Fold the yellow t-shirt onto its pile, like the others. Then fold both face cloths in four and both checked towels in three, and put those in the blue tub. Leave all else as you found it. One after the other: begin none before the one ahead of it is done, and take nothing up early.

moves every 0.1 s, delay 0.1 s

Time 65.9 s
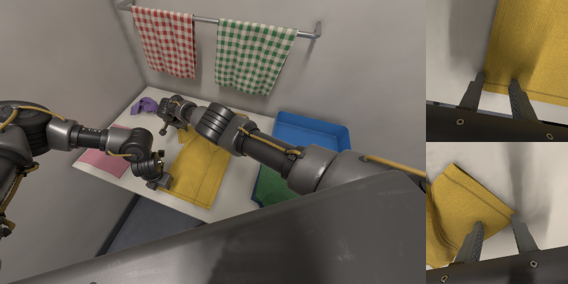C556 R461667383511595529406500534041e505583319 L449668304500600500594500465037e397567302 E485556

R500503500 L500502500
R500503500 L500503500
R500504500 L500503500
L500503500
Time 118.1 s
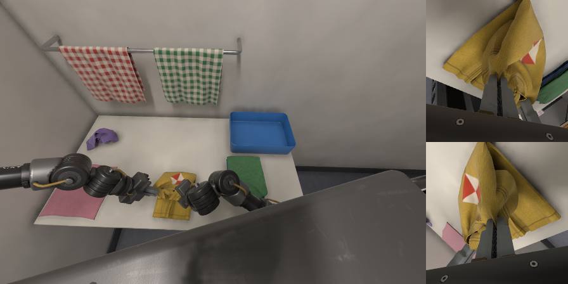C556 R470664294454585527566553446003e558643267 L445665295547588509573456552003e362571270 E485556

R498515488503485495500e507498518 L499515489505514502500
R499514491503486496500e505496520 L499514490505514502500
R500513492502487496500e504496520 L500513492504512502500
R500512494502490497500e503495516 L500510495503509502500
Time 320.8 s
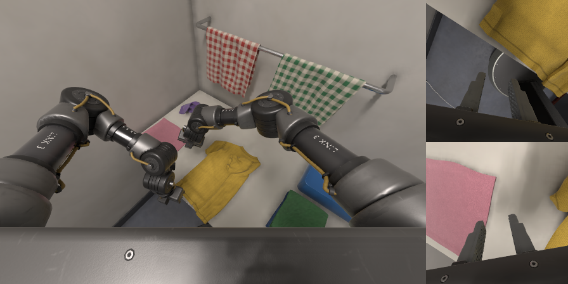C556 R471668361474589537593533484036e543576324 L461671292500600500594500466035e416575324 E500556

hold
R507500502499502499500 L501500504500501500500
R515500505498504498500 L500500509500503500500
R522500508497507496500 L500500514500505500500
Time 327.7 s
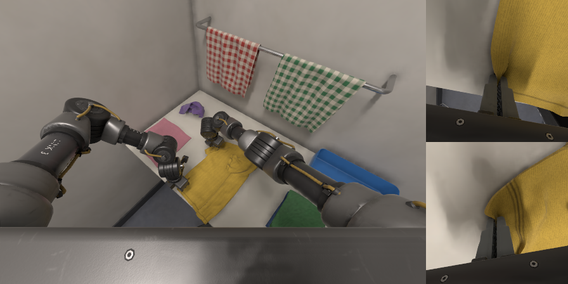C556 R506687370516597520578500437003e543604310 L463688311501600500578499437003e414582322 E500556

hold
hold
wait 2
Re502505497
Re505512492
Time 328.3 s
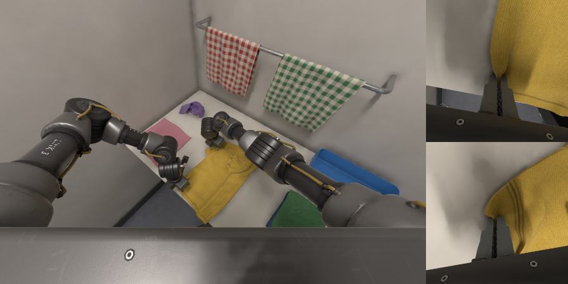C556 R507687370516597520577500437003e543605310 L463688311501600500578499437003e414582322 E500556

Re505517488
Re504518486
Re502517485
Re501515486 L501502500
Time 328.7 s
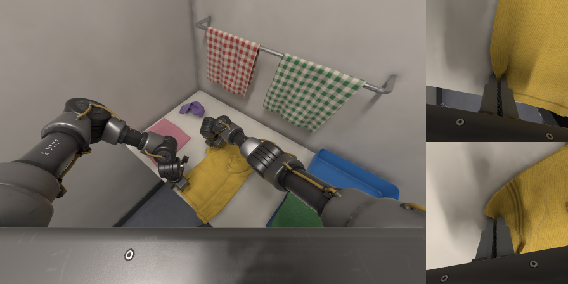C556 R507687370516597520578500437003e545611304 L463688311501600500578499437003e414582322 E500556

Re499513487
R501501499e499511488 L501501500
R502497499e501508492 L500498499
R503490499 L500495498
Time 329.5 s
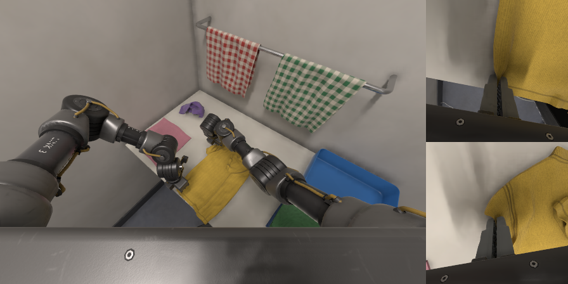C556 R510678368516597520578500437003e549620297 L463684309500600500578500437003e414579323 E500556

R515483489499500501500 L504490493
R518485486498500501500 L505492492
R521488484498500501500 L507494492
R521493483498500501500 L508496492
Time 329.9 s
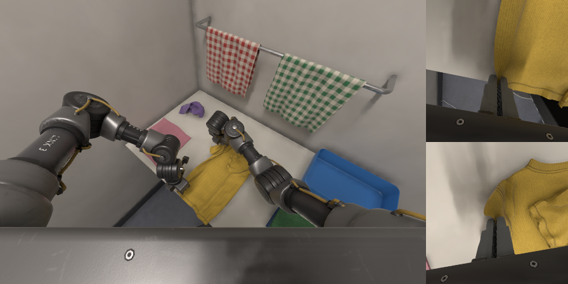C556 R517672362514597518578500437003e553626290 L465680305500600500578500437003e417578324 E500556

R521499482498501501500 L508499492
R521503483498502501500 L508501492
R520507483499502501500 L508503493
R519510483499502501500 L508504493
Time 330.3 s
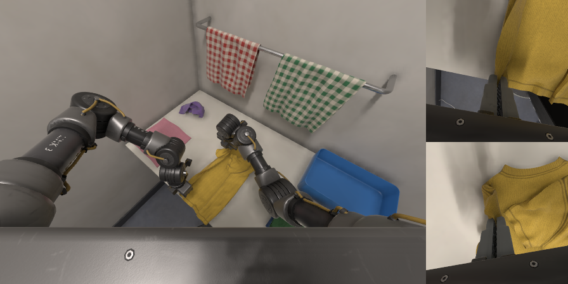C556 R526672355513598516577501436003e557632281 L469680302500600500578500437003e421580324 E500556

R519513483499503501500 L507505493
R516514486499503501500 L506505495
R513515488499502501500 L505506496
R511514490499501501500 L504506496
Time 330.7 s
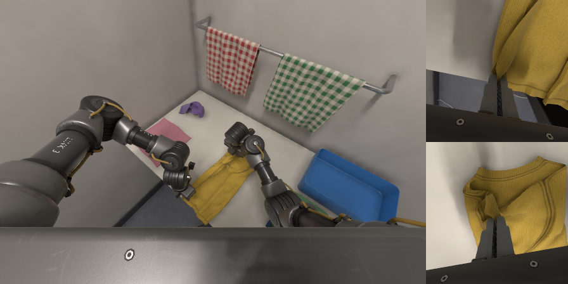C556 R533678349512598514574501433003e561636274 L472682300500600500578500437003e424582324 E500556

R508512492500501501500 L503505497
R505509494 L502503499
R502504498500501500500 L501502499
hold
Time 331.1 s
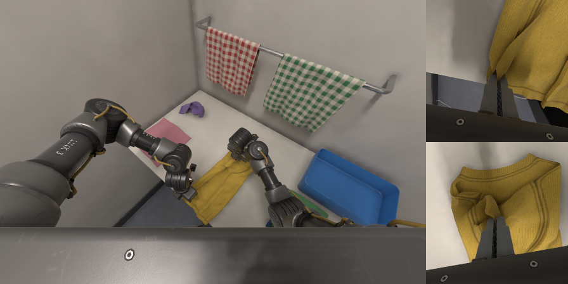C556 R536682346511598514573501432003e563637271 L473684299500600500578500437003e425584323 E500556

hold
hold
R500500500500500500531 L500500500500500500531
hold
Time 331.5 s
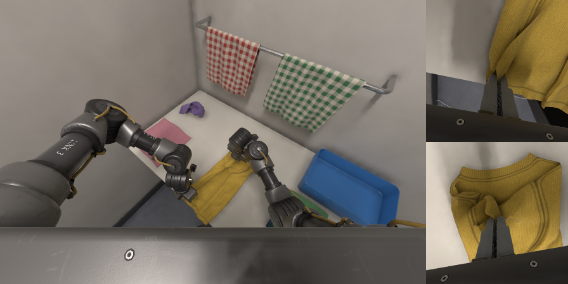C556 R536682346511598513573501432003e563637271 L473684299500600500578500437003e425584323 E500556

hold
hold
hold
hold
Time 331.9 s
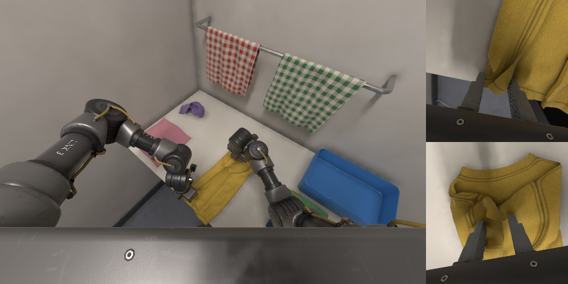C556 R536682346511598513573501432034e563637271 L473684299500600500578500437034e425584323 E500556

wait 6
R500498500 L500499500499500498500
R499497500 L501499500497500496500
R498496500 L501500501494500493500
R498495500 L502500502493500491500
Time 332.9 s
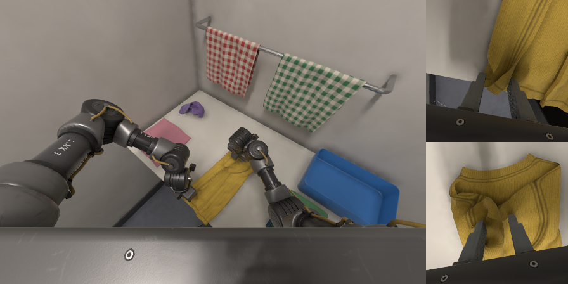C556 R535681347511598513573501432034e563637271 L473684299504600497577495437034e419584322 E500556

R498494500 L505500500493500491500
R497493501 L510499496494500492500
R497492501 L518499489495500493500
R496492501 L525499484495500494500
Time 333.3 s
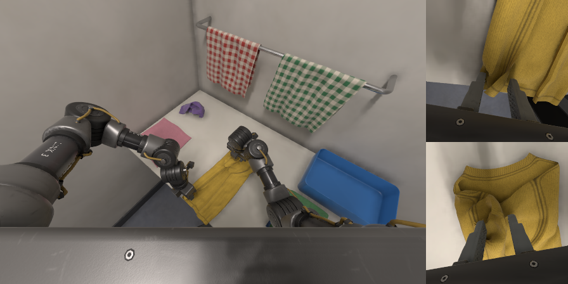C556 R535679347511598513573501432034e561637272 L476684298516598487576479438034e414585320 E500556

R496493501 L528498482495500494500e511508499
R496493501 L525498485495500494500e510506500
R496493501 L516496493
R495493502 L509493500
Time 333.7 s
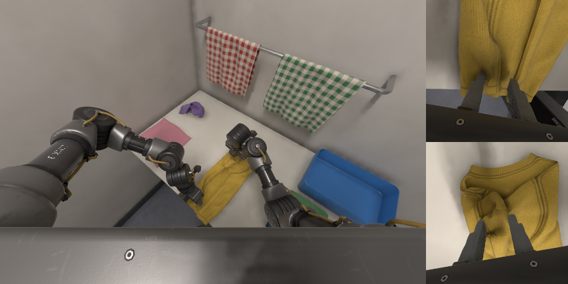C556 R533675347511598514573501432034e559636273 L487683291524595480573468440034e418588320 E500556

R494493502 L507486505501500501500
R494494502 L506481507502500502500
R495495502 L507477508503500503500
R496495502 L507477508502500503500
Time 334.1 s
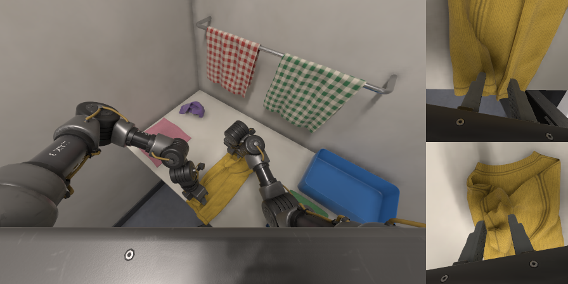C556 R530673348511598513573501432034e557635274 L490676294523596482574471439034e422582323 E500556

R496496502 L505480506501500502500
R497498501 L504486504501500501500
R498499500 L502492503
hold
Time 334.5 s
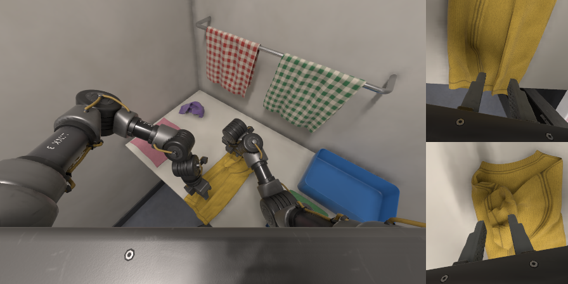C556 R529671349511598513573501432034e556635275 L492669296520597484575474439034e425577326 E500556

hold
hold
R497500501499500500497 L501500505501499500500
R494500502498500499492 L501500512502499499493
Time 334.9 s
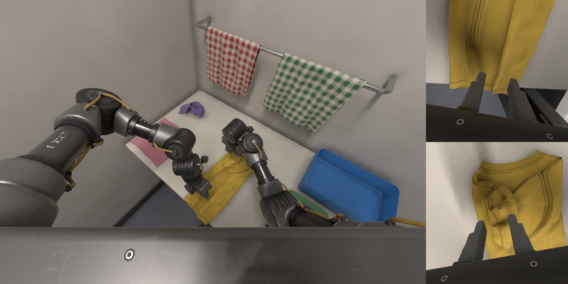C556 R528671349511599513573501432034e556635276 L492669297520597485575475439034e425577326 E500556

R491501503497500499500 L502501519503499497500
R490502504496501499493 L502502523504499496486
R488503505495501498500 L501504525505498496500
R488504504494500498494 L502505525505498496493
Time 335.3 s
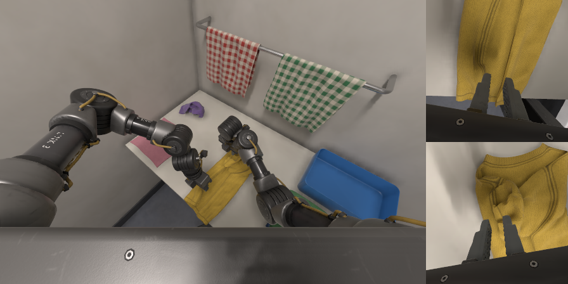C556 R524672351513599507572495431019e553632281 L493670306525596490575474439020e421577325 E500556

R489504503494500498500 L502506524505498496500
R492505503495500498495 L501508522506498496495
R493507502495500498500 L500509520506498495500
R495508500495500498500 L500510518505498495500e490506495
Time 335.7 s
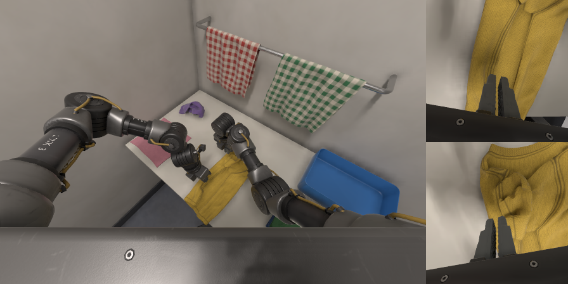C556 R520675352517599498572487432005e548627286 L493673316531595499575474439006e416579323 E500556

R497511499496500499500 L499514516504499497500
R499514499 L499518514503499498500
R500516499499501500500 L499520510
R501514498 L500518507
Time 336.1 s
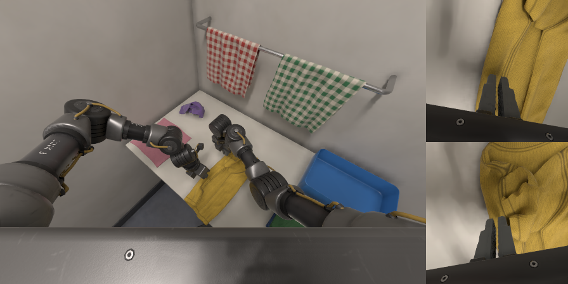C556 R519681351518598494572483432005e548626288 L493681322534594503575474439006e415584321 E500556

R504508495 L503511501
R510503491 L506504496
R517501485 L509501491
R522500481 L512500489500500500497
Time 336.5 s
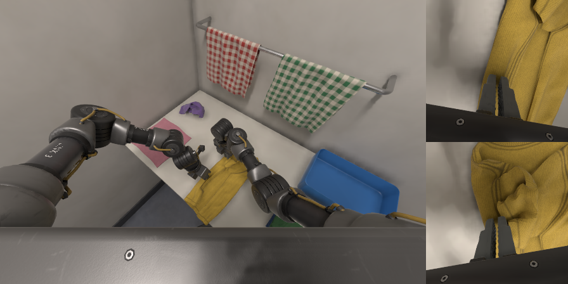C556 R524683348518598494571483432005e551629284 L495684321535594503575474439006e418587320 E500556

R523501480 L513500489
R523501481500500500497 L513500490
R522501481 L512501490500500500507
R522500481 L512501490
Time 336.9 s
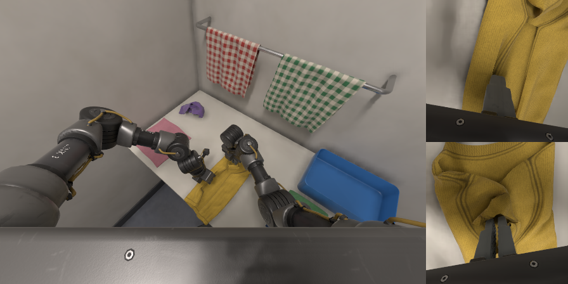C556 R533683339517598495572484432000e556636273 L501684317535594503575474439000e422589321 E500556

R521500480500500499507 L512500489
R520500480 L511500489
R518501483 L509500491
R516500486500500500507 L506500494500500500505
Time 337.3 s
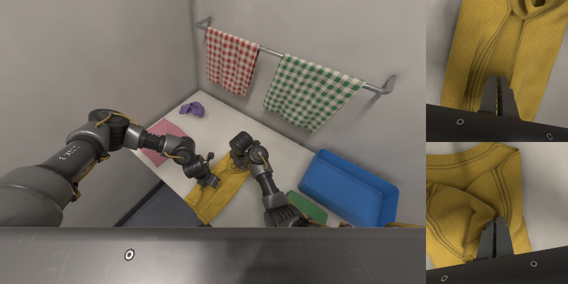C556 R542683331518598495571484432004e560639264 L505684313534594503575474439004e426590321 E500556

R513498489501500502500 L503497496
R511494493503500503504 L499493496500500500504
R510487496505499504500e503505485 L496486495
R510480498506499504503e499504486 L494480495500500500503
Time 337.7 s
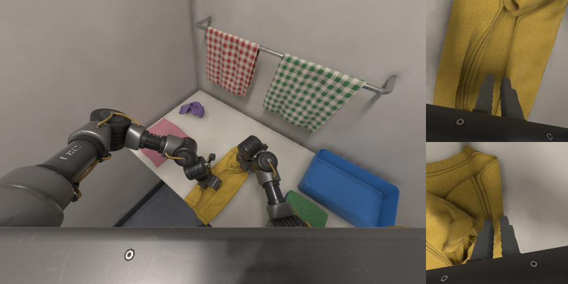C556 R547680328513599499572490432011e561641257 L505681310534594503575474439012e426589321 E500556

R509477501506500504500e494502490 L493476495
R508477502505500504500e491500495 L492476495
R506481503504500503500 L493479495
R504486502502500502500 L495485497
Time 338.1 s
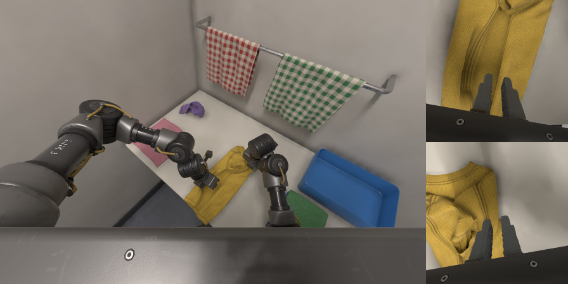C556 R551671329507599507573500432014e558642254 L502671308535594503575474439015e423582323 E500556

R502492501 L498492498
R501498501500500500503
hold
R500500500
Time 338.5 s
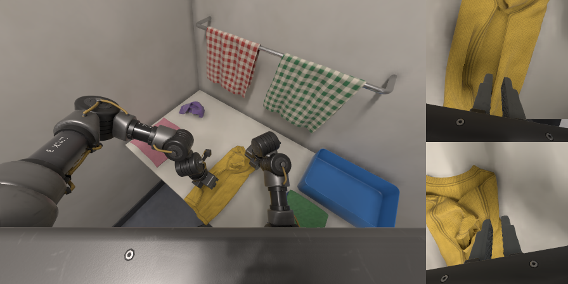C556 R551669329506599508573501432017e557642254 L502669308535594503575474439015e422581324 E500556

hold
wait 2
R493500502 L499498501500500500503
R485500503501499501503 L498497502500499500505
R478500505 L496495503499498500500
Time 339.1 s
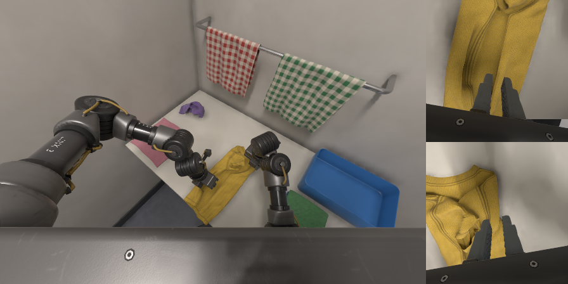C556 R549669329506599508573501432017e556641255 L502668308535594503575474439015e422580324 E500556

R473501506501498501506 L494493504499498500508
R470502507501498502500 L492491506499498500500
R470503506500498502504 L490491508499497500512e489488502
R474504506500497502500 L488490510499497500500
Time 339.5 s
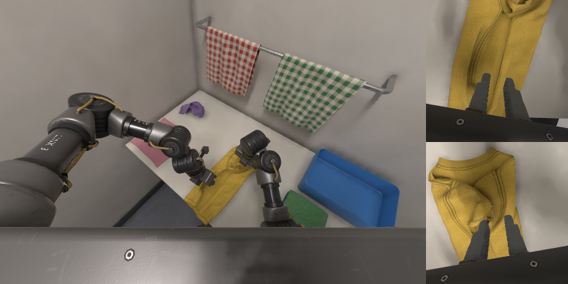C556 R537670332504599509575503434028e553640258 L499665310535594503577473442027e418577324 E500556

R479504505501497502500 L487490510499497500500
R483506504 L485489512498495500500
R486508504499499499500 L483489514497493500505
R490513504 L480489517497491499500
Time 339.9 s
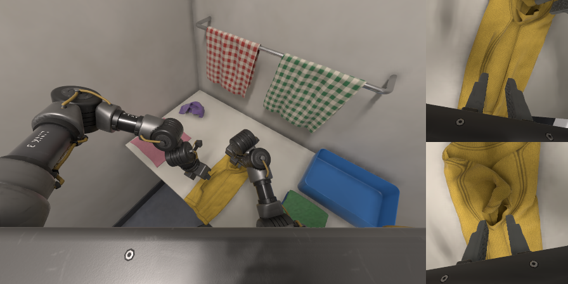C556 R529672334502600510577504436027e552639261 L493661315534594503581472449032e411572324 E500556

R492517504498500498500 L479489518496490499500
R495519502 L482491516496490500500
R498518501499500499500 L487493513496491500500
R500516500 L493495509497492500500
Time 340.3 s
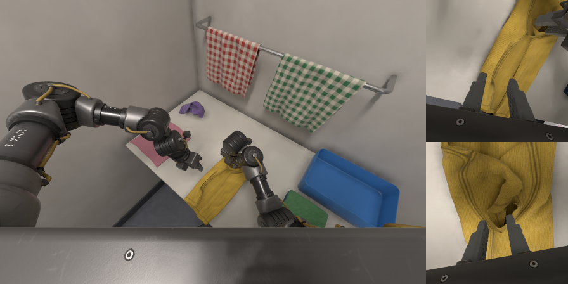C556 R526679335505600507577500436027e555639264 L485656322535594503587469462032e403568322 E500556

R501513500 L498496506498494500500
R500507499 L499498504
hold
L500500500500500500500
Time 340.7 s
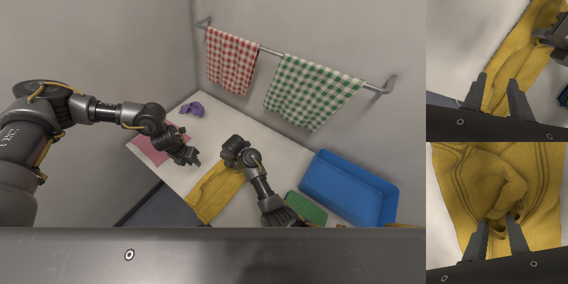C556 R526684335506600507577500436027e556639264 L483655325535594503590468469032e401567322 E500556

R500500500
R500500500500500500494
hold
hold
hold
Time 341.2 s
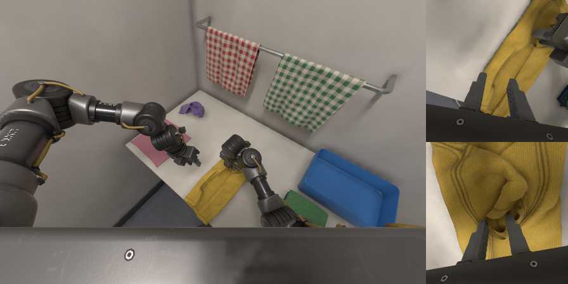C556 R525684335505600507577500436027e556639264 L483655325535594503590468469032e402567322 E500556

hold
hold
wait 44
R500500500500500500493
hold
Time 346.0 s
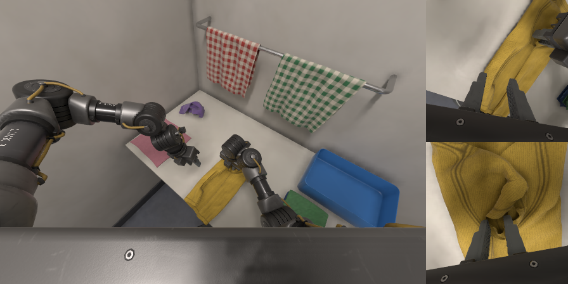C556 R525684335506600507577500436021e556639264 L483655325535594503590468469032e402567322 E500556

hold
R500500500500500500497
R500500500500500500493
hold
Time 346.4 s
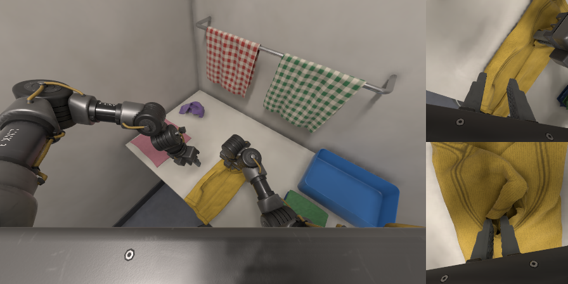C556 R525684335506600507577500436005e556639264 L483655325535594503590468469032e402567322 E500556

R500500500500500500509
hold
hold
hold
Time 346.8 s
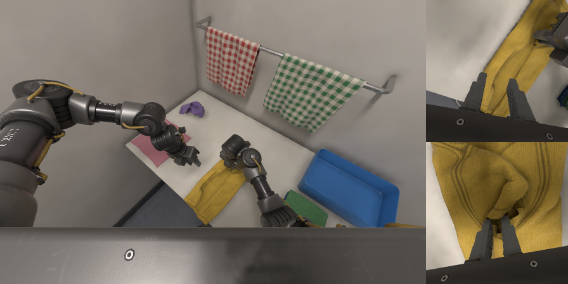C556 R525684335506600507577500436014e556639264 L483655325535594503590468469032e402567322 E500556

R500500500500500500495
hold
hold
R501500499500500500497
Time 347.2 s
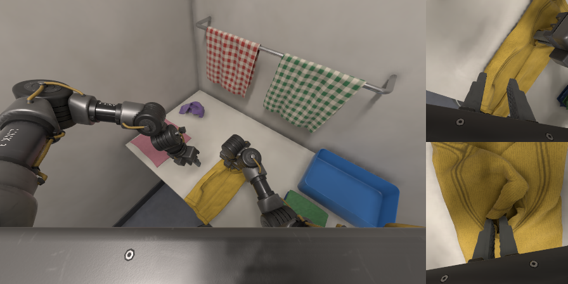C556 R525684335506600507577500436009e556639264 L483655325535594503590468469032e402567322 E500556

hold
R500500500500500500506
hold
hold
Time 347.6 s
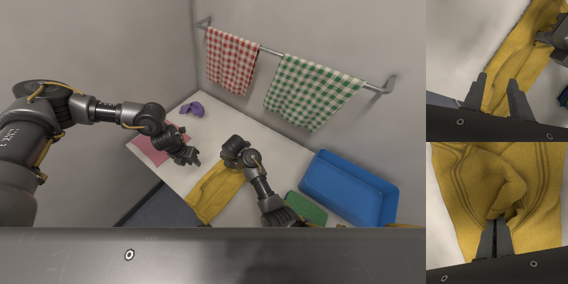C556 R526684335506600507577500436004e556639264 L483655325535594503590468469032e402567322 E500556

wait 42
R500500500500500500495
hold
hold
hold
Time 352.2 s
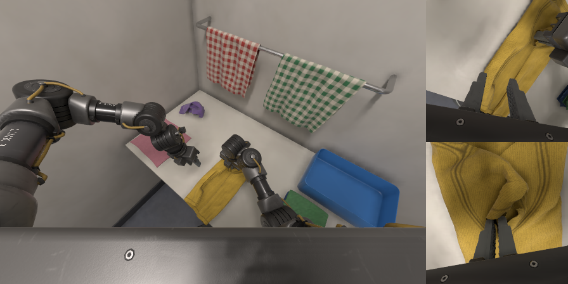C556 R526684335506600507577500436002e556639264 L483655325535594503590468469032e402567322 E500556

hold
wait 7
R501495499
R502490498
R503487497
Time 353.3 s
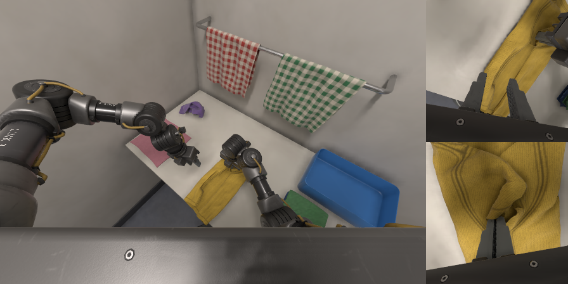C556 R526682335505600507577500436002e555639263 L483655325535594503590468469032e402567322 E500556

R506486496
R510490494501500500500
R513497491503499501500
R516500489503499502500
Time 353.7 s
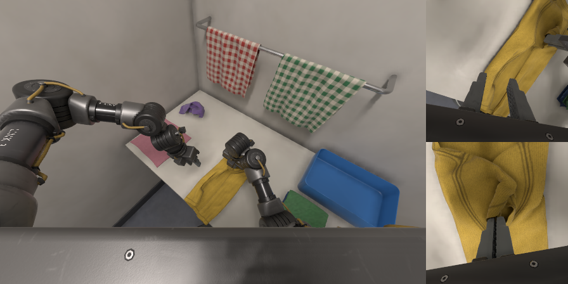C556 R530678332505599509578502437002e556640259 L483655325535594503590468469032e402567322 E500556

R518501488503500502500
R515504489
R512508492
R508508494
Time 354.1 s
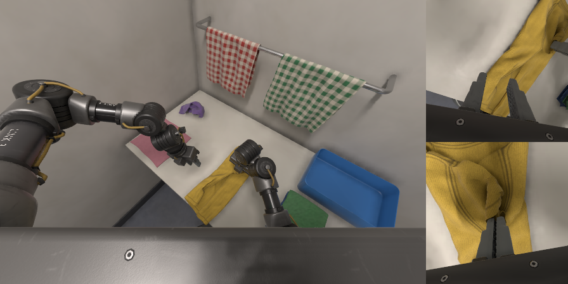C556 R536680328503599512577505437002e558642252 L483655325535594503590468469032e402567322 E500556

R506507496
hold
R501502499
hold
